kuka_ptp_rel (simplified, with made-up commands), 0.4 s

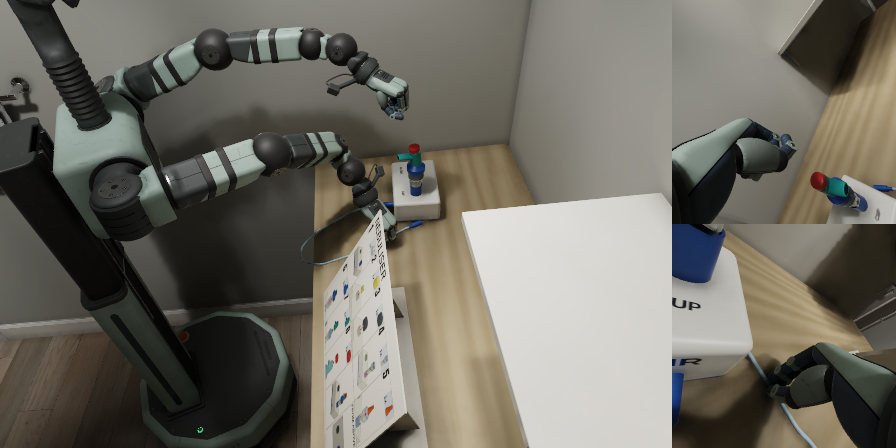R joints 90 -7 35 44 71 -7 43, 605 -192 813, 7 2 -100, 26 -96 0, 0, tips 13 30 105, 21 44 106, 6 41 106, -8 34 56. L joints 116 -16 17 35 -19 -31 -15, 680 -127 1109, 17 -21 -96, -62 74 -27, 0, tips 29 -55 86, 17 -35 53, 5 -33 54, -8 -32 50. Torso joints 744. Base. Camera 264 -1007 1755, 18 69 -70, 93 -36 -12

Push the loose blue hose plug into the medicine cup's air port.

R: PTP_REL {A1 5.04, A2 7.67, A3 3.60, A4 18.40, A5 -0.01, A6 8.02, A7 6.79}
R: SET_thumb({thumb_x 1.9, thumb_y 11.7, thumb_z -4.1})
R: SET_index({index_x -1.7, index_y -5.4, index_z -1.9})
R: SET_middle({middle_x -0.8, middle_y -5.0, middle_z -1.9})
R: SET_ring({ring_x 0.0, ring_y -0.1, ring_z -3.0})
L: PTP_REL {A1 0.20, A2 -0.04, A3 -0.03, A4 0.28, A5 0.00, A6 0.15, A7 0.06}
